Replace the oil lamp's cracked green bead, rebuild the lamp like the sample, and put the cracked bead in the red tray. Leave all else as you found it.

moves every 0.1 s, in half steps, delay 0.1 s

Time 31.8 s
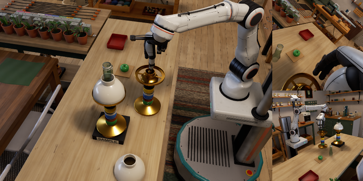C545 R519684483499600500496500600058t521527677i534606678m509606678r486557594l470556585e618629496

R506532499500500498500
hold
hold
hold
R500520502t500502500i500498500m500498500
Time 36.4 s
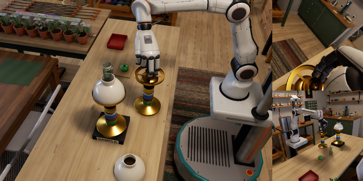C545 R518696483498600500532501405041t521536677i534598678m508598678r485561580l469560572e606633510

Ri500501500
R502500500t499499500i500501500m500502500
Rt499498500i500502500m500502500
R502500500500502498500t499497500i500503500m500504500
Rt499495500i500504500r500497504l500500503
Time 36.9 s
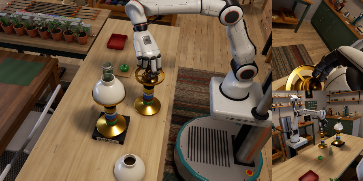C545 R518696483499600500538500408047t522533677i534601678m508600678r485561580l469560572e604634510

Rt500497500i500502500m500503500r500497509l501497507
Rr500500507l502495506
R504502501500522500500r500499504l501498506
R504502503500554500500r500500503l500501504
R504500503500576502500r500500503l500501504
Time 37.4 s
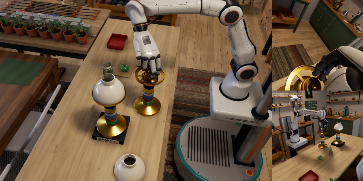C545 R518696482501600500526500404053t521529677i534604678m508604678r486558588l469556580e609631511

R504500503500586502500r500500503
R504500503500588502500r500500503
R504500503501584504500l501499501
R504500501501576504500r500499502l501499501
R506500499501572504500
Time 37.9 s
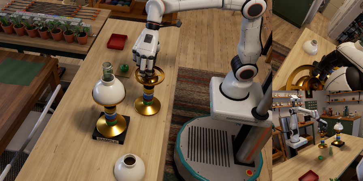C545 R519696483502600500451501413053t521529677i534604678m508604678r486558593l469556584e634624510

R504500501503566504500
R504498501503560504500
R502500502503556504500
R502502502503554504500
R502502500503552504500
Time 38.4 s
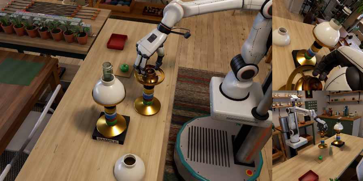C545 R519696483501600500411501455053t521529677i534604678m508604678r486557594l470555585e649623509

R504500499502550502500
R504500499502552502500
R502500502502552502500
R500502500502552502500
R500502500502556502500
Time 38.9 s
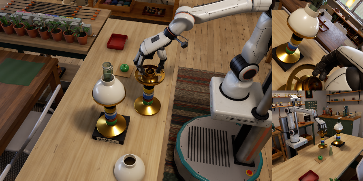C545 R519696483501600499400501503053t521529677i534604678m508604678r486557594l470555585e652624511

R500500500502558500500
R500500500504566499500
R500502500504578499500
R500502500504588499500
R500502500502594500500
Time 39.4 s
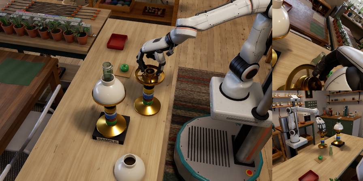C545 R519696482500600499422500563053t521529677i534604678m508604678r486557594l470555585e640624507

R500502498502594498500
R500502500502594498500
R500504500502584498500t500504500i500495500m501497500
R500506500501550496500t500505500i500494500m501495500
R500504502501516496500t500505500i500494500m500495500
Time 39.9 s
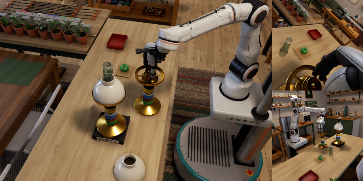C545 R519696482499600499493501600049t521531677i534601678m509602678r486557594l470555585e619629496

Rt500504500i499499500m500495500
Rt500499500m500495500
Rt500502499i499496499m500499499
R504502501500490500500t500508498i500493498m500497498r500500498l500500498
R504502501500456500500t500514497i500491498m500495498r500500496l501500496
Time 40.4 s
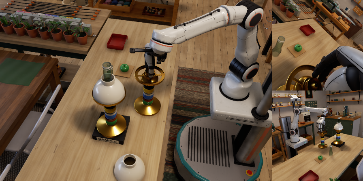C545 R519696482500600500493500600043t522534676i534598678m509598678r486557593l470555584e619629496

R504500501500424500500t500514497m500494498r500500496l501501496
R504500503498408500500r500500496l501501496
R504500503498404500500r500501496l501501496
R504500503496404503500r500501496
R504502501496406503500r500501496l500501497
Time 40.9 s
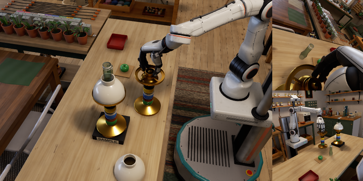C545 R519696482502600501422501562041t522535676i535598678m509598677r486557586l470557578e641624507

R504502503496418503500r500501496l500501497
R504502501496432503500
R504502501496440503500r500501497l500501497
R504502501498444502500
R503502504498448500500r499502498l500501498
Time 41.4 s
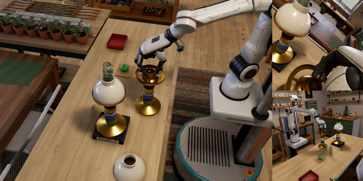C545 R519696483500600501400500502041t521535676i535598678m509598677r486559581l469559573e652624511

R503502504496448501500
R502502502496448501500
R502502502498448500500t501512498r500502499
R502502502498448498500
R502500502498446498500
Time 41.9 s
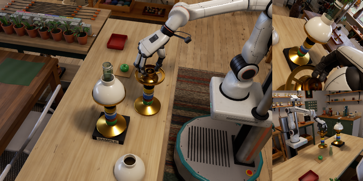C545 R519696483500600501411500454041t521535676i535598678m509598677r486561580l469559572e648623509

R500500502498446498500
R500500502498442498500
R502500502498436498500
R500500502498430498500
R500500502498424498500
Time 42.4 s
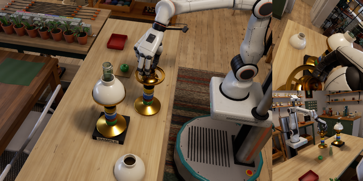C545 R519696483499600501452501412042t521535676i535598678m509598677r486561580l469559572e633624510

R500500502498418498500
R500500500498414498500
R500500500499416496500t502513497i498492498
R500500500499418496500t501512498m499495499
R500500500499444496500t500505499i499497499m500498499
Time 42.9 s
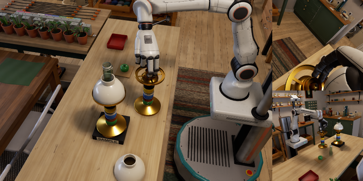C545 R518696483498600500529500404042t522535676i534598678m509597677r486561580l469559572e608632511

R502500500499476496500t499500500i501500500m500501500
Rt499499500i501501500
R502500502502502498500t499498500i500501500m500502500
Rt499498500i500502500m500503500
Rt499496500i500504500m500504500
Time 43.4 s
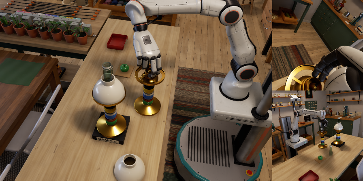C545 R518696483500600500538500407047t522532677i535600678m509600677r486561580l469559572e604634510

Rr500500501l500500501
Ri499502500r500500504l500499502
Rr500497508l501497507
R502502502500524500500m500501500r500495507l501498505
R504502501500558500500r500497507l502497505
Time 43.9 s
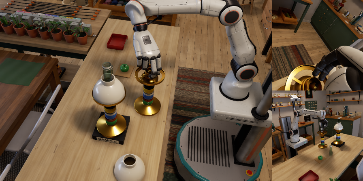C545 R518696483500600500531500405053t521529677i534603678m509603677r486558587l469556578e606633510

R506500503500578500500r500499506l501498504
R506498503500586502500
R504500501501588504500r500500503l500500502
R504500501501584504500l500501502
R504500501501578504500
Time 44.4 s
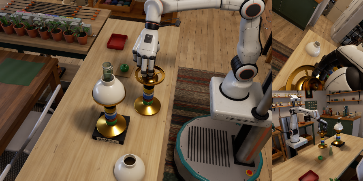C545 R519696483502600500456501410053t521529677i534603678m509604677r486557593l470555583e630625510

R504500501501572504500l501501502
R504500501501564504500
R502500502503558504500
R502500502503556504500
R504502501503554504500
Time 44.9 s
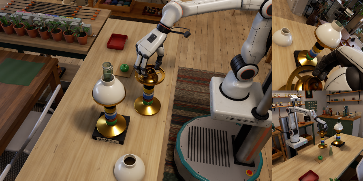C545 R519696483501600500413501451053t521529677i534603678m509604677r486557594l470556585e647623509

R504502499502552502500
R502500500502552502500
R502500500502552502500
R502500500502552502500
R500502500502554502500
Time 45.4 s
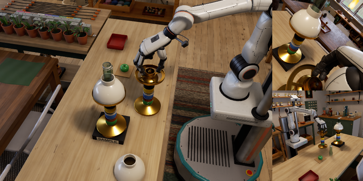C545 R519696483501600499400501499053t521529677i534603678m509604677r486557594l470556585e652624510

R500502500502556502500
R500500502504556501500
R500500502504566499500
R500502500502580500500
R500502498502590500500
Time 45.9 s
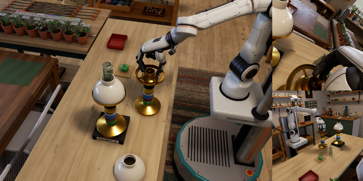C545 R519696482500600499418500557053t521529677i534603678m509604677r486557594l470556585e644623508

R500502500504594499500
R500502500504594497500
R500502498502594498500
R500504498502582498500t500504500i500495500m500497500
R500506500501546496500t500505500i500494500m500496500
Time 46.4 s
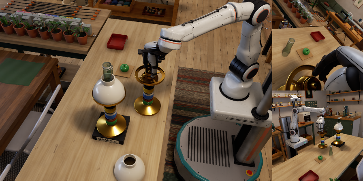C545 R519696482498600500490500600052t521530677i534602678m509603677r486557594l470556585e621628496

Rt500505500i500494500m500496501
Rt500504500i500500499m500496501
Rt500499500i500501500m500495500
Rt499500500i500498500m500499500
R502500502500488500500t500505499i499494500m500497499r500500499l500500499
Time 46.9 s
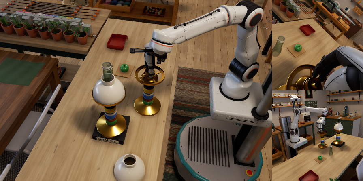C545 R519696482500600500496500600045t522533677i534600678m509599679r486557594l470556585e618629495

R502500502500452500500t501511498i499493499m500495498r500500496l500500496
R504500503498422500500t501514497i499492498m500493497l501500496
R504500503498408500500r500500496l501501496
R504500503498402502500t499513497i499492498m500493498r500500496l501501496
R504500503496404503500r500500496
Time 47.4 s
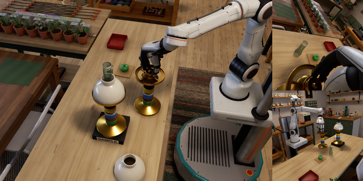C545 R519696482502600501433501574041t523535676i534598678m509597677r486557588l470557579e637624505

R504500503496406503500r500501496l500501497
R504500501496418503500r500501496l500501497
R504500501496434503500
R504502501496442503500t498513497r499501497l500501497
R504502501496444503500
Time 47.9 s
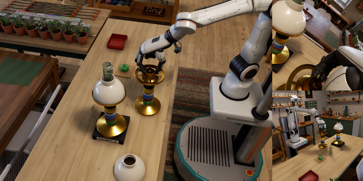C545 R519696482501600501401501511041t522536676i534598678m509598678r486558583l470558575e651624511

R503500504498446502500r499502498l500501498
R503500504498450500500
R502500502496450501500
R502500502496450501500r500502498
R502500502498448498500
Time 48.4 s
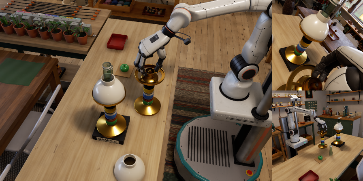C545 R519696483500600501407500463041t521536676i534598678m509598678r486560580l469559573e650624510

R500500502498446498500
R500500502496444501500
R500500502496440501500
R500500502498434498500
R500500502500430498500
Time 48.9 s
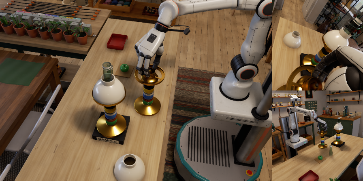C545 R519696483499600501442500419041t521535676i534598678m509598678r486561579l469559572e637624510

R500500502498424498500
R500498502497418496500
R500498500499414496500
R500498500499416496500
R500498500499420496500t501511498i499494499m500494499
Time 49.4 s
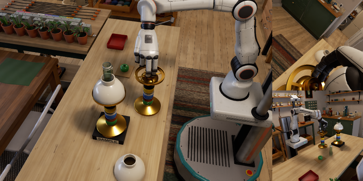C545 R519696483498600500515501401041t521535676i534598678m509597678r486561579l469559572e613630511

R500498500499448496500t500505499i500497499m500498499
R500500500499478496500t499500500i500501500m500501500
Rt498499500
Rt499498500i500502500m500502500
Rt499498500i500502500m500502500
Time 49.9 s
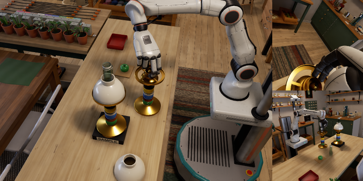C545 R518696483500600500538500408045t521533677i534600678m509599678r486561579l469559572e604634510

Rt500496500i500504500m500504500
hold
Rm500503500r500500504l501498505
R502500502500504500500r500498505l500498504
R504500501500528500500r500497510l501497508
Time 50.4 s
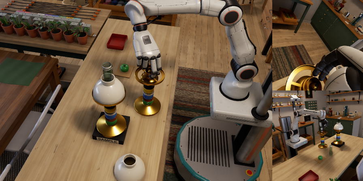C545 R518696483500600500537500407053t521530677i534604678m509604678r486560583l469557576e604634510

R504500501502560500500r500499506
R506500503500578502500r500500505l500500504
R504500503501586504500r500500503l500500503
R504500503501588504500r500500503
R504498501501584504500r500499502l501500502
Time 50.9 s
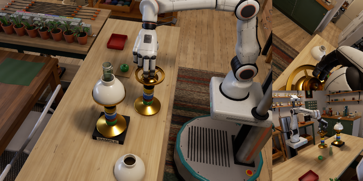C545 R519696483502600501468501405053t521529677i534604678m509604678r486558592l469556583e626626510

R504500501501576504500r500499502
R504500499501572504500l501500501
R504500501501564504500
R504500501501556504500
R504500501503554504500
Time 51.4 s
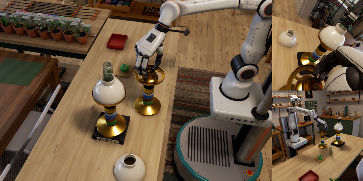C545 R519696483501600499418501443053t521529677i534604678m509604678r486557594l470556584e645623509

R504500499502554502500
R502500500502552502500
R502502502502552502500
R502502500502550502500
R502502500502552502500
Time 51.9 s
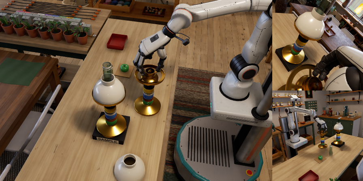C545 R519696483501600499401501490053t521529677i534604678m509604678r486557594l470556584e652624510

R502500500504554501500
R502500500504554501500
R500500500502556500500
R500502502502570500500
R500502502504582499500
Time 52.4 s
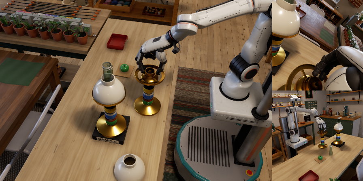C545 R519696482500600499411501545053t521529677i534604678m509604678r486557594l470556584e647623510

R500500500504590499500
R500502498504594499500
R500502498504594497500
R500504498502594498500
R500504500502578498500t500504500i499495500m500495500
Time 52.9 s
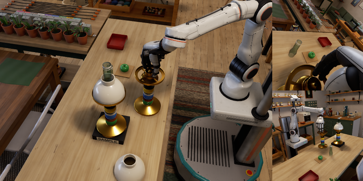C545 R519695482498600499478500597053t521529677i534604678m509604678r486557594l470556584e624627498

R500504502501542496500t500505500i499494500
Ri500494500m500494500
Rt500504500i500500499m500494500
Rt500499500i500501500m500499500
Rt500504499i499496499m500498498r500500499l500500499
R502502502500484500500t500509498i499493499m500496498r500500496l500500497
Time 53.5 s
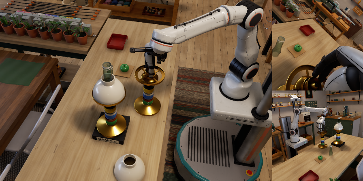C545 R519696482500600500496500600044t521534677i534600678m509599679r486557594l470556584e618629495

R502502502500448500500t501513497i499491498m500493497l501500496
R504500503498420500500r500500496l501501496
R504500503498406500500r500500496l501501496
R504500501498404502500i499493499m499494499r500500496
R504500501496404503500r500501496l500501497
